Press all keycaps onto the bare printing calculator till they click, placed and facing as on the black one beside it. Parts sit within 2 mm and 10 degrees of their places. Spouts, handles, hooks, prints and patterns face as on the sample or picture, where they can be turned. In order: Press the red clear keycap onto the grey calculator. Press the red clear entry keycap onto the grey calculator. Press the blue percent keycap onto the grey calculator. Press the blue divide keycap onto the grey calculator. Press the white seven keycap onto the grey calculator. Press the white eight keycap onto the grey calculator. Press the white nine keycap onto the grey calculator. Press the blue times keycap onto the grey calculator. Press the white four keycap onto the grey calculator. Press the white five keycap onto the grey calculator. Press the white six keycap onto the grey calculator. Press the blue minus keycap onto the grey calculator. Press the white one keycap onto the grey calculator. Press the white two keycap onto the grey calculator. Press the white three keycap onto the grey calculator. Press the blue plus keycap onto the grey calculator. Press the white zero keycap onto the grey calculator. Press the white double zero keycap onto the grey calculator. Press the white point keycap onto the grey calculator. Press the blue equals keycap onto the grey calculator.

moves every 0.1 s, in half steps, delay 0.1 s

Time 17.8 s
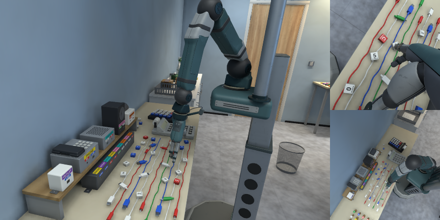C520 R524625463513583554472555421096t520487623i526641600m504613624e542481473

R512546507511482488500
R504526502
R501510502500498500500
hold
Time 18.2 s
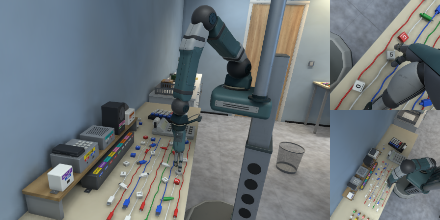C520 R526632464513580559483560422096t520487623i526641600m504613624e538487470

R500500500
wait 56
R503506501
R504512502500502500500
R503520501
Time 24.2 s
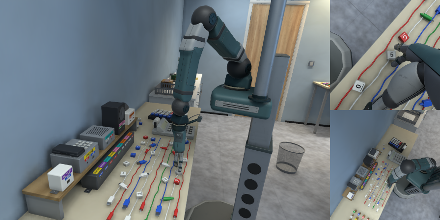C520 R526633464513580559482560422096t520487623i526641600m504613624e537488469

R501524502
R503516501500504500500
R508506497500514500500
R517500493500536500500
